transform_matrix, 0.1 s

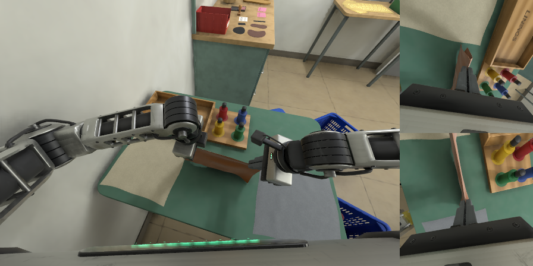R 296 -170 121, 30 26 -92, 93 -30 22, 2. L 358 10 131, 25 -8 -97, 92 -30 26, 2. Base. Head -2 54. Camera 113 -3 543, 59 -2 -81, -3 -100 0
right matrix: 0.218 0.928 0.301 0.296 0.919 -0.299 0.258 -0.170 0.330 0.221 -0.918 0.121; gripper: 0.002
left matrix: 0.308 0.919 0.247 0.358 0.951 -0.298 -0.078 0.010 0.002 0.259 -0.966 0.131; gripper: 0.002
base: 0.000 0.000 0.000
head: -0.035 0.942

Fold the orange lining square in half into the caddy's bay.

right matrix: 0.215 0.926 0.309 0.300 0.919 -0.299 0.258 -0.170 0.331 0.229 -0.915 0.124; gripper: 0.000
left matrix: 0.308 0.918 0.248 0.360 0.951 -0.298 -0.077 0.010 0.003 0.260 -0.966 0.131; gripper: 0.001
head: -0.036 0.942
